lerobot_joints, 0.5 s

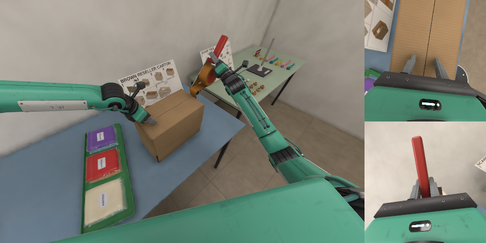R joints 34 33 -19 92 7 -3 71, 795 -314 403, 90 26 35, 43 -71 -56, 22. L joints 105 35 -116 113 -97 41 23, 568 45 244, 26 -43 -86, -86 -52 0, 50. Torso joints 670. Base. Head -11 49. Camera 131 -16 698, 65 -13 -75, -20 -98 0
{"right_j1.pos": 33.7, "right_j2.pos": 33.3, "right_j3.pos": -19.0, "right_j4.pos": 91.8, "right_j5.pos": 7.2, "right_j6.pos": -3.2, "right_j7.pos": 71.0, "right_grip.pos": 20, "left_j1.pos": 105.4, "left_j2.pos": 35.0, "left_j3.pos": -115.8, "left_j4.pos": 113.3, "left_j5.pos": -96.8, "left_j6.pos": 41.0, "left_j7.pos": 22.7, "left_grip.pos": 45, "t1.pos": 669.8, "forward.pos": 0.0, "left.pos": 0.0, "turn_left.pos": 0.0, "pan.pos": -11.5, "tilt.pos": 48.7}

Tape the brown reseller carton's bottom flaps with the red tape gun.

{"right_j1.pos": 33.5, "right_j2.pos": 33.3, "right_j3.pos": -20.9, "right_j4.pos": 96.8, "right_j5.pos": 1.9, "right_j6.pos": -2.6, "right_j7.pos": 65.1, "right_grip.pos": 0, "left_j1.pos": 104.9, "left_j2.pos": 34.7, "left_j3.pos": -116.1, "left_j4.pos": 112.9, "left_j5.pos": -96.7, "left_j6.pos": 40.9, "left_j7.pos": 22.5, "left_grip.pos": 44, "t1.pos": 669.3, "forward.pos": 0.0, "left.pos": 0.0, "turn_left.pos": 0.0, "pan.pos": -11.5, "tilt.pos": 48.6}
